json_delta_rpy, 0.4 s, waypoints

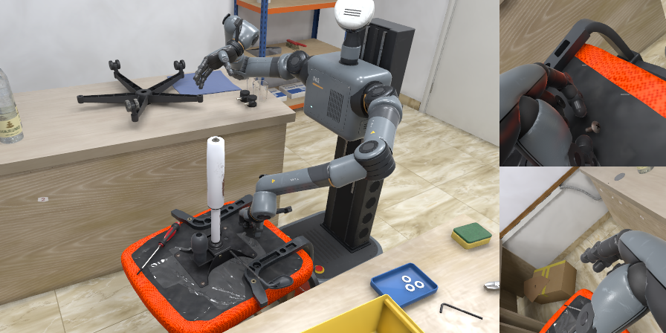R 513 -141 1109, 48 77 -42, 74 -62 -27, 96, tips 17 -13 122, 29 106 124, 6 107 125, -18 107 121. L 502 120 624, 1 0 -100, 13 99 0, 11, tips 17 -28 107, 26 -66 109, 6 -44 75, -13 -40 66. Camera 1092 1025 1584, -45 -71 -54, -86 52 3

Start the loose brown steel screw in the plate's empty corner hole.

{"right": {"position": {"x": -0.3, "y": 0.2, "z": -0.1}}, "left": {"position": {"x": 0.1, "y": 0.2, "z": -14.9}, "rotation": {"roll": 0.7, "pitch": 0.2, "yaw": -2.0}, "thumb": {"thumb_x": 0.0, "thumb_y": 0.6, "thumb_z": 0.9}, "index": {"index_x": -0.1, "index_y": 0.0, "index_z": 1.3}, "middle": {"middle_x": 0.0, "middle_y": -0.1, "middle_z": -0.2}, "ring": {"ring_x": -0.1, "ring_y": 0.0, "ring_z": -0.7}}}
